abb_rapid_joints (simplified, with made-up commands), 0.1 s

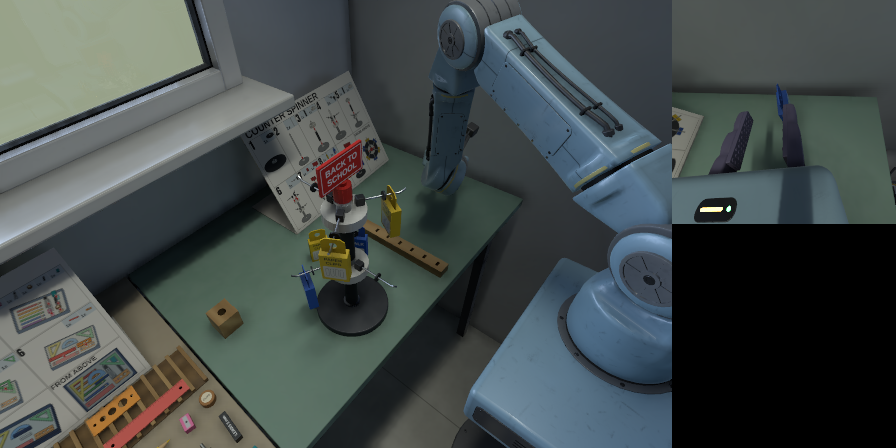R joints 19 62 -5 114 -145 72 -20, 512 -343 132, 23 -89 -39, -97 -25 -1, 37. Torso joints 575. Base. Camera 126 475 738, 54 -49 -69, -73 -68 -8
MoveAbsJ [18.7,61.8,-5.1,113.5,-144.8,71.6,-20.4], v10, fine, tool0;
g_MoveTo 36.9;
Set_torso [575.3];
Set_base [0.0,0.0,0.0];

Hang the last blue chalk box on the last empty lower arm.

MoveAbsJ [19.7,63.2,-6.1,112.8,-147.8,70.9,-19.4], v150, fine, tool0;
Set_base [0.0,0.1,0.0];
